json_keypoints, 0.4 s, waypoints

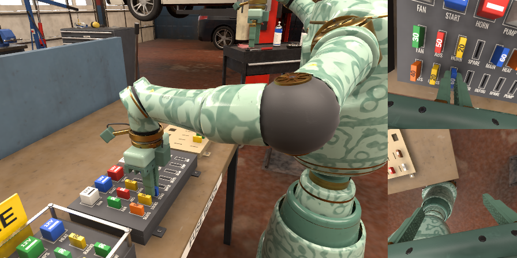R 330 -242 300, 0 0 -100, 0 -100 0, 110. L 430 442 57, 0 0 -100, 0 -100 0, 8. Base. Camera 172 838 427, 33 -84 -43, -93 -36 -1
{"right": {"points": [330.6, -241.7, 419.5, 330.4, -176.7, 299.5, 330.4, -306.7, 299.5]}, "left": {"points": [429.8, 442.2, 176.9, 430.1, 428.3, 56.9, 430.1, 456.0, 56.9]}, "base": [0.0, 0.0, 0.000]}

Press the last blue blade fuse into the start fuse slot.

{"right": {"points": [330.7, -241.5, 419.9, 330.6, -176.5, 299.9, 330.6, -306.5, 299.9]}, "left": {"points": [429.6, 442.2, 177.5, 429.5, 420.6, 57.5, 429.6, 463.3, 57.4]}, "base": [0.1, 0.0, 0.000]}
